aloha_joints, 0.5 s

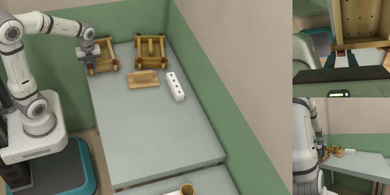R joints -28 -3 129 0 53 121, 358 161 72, 0 1 -100, 100 -5 0, 31. Torso joints 292. Base. Camera 250 -961 1152, 22 60 -77, 95 -31 3
[-0.492, -0.054, 2.259, 0.006, 0.930, 2.107, 0.28, 0.292, 0.000, 0.000, 0.000]

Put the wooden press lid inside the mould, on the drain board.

[-0.445, -0.073, 2.149, 0.007, 1.058, 1.942, 0.44, 0.292, 0.000, 0.000, 0.000]
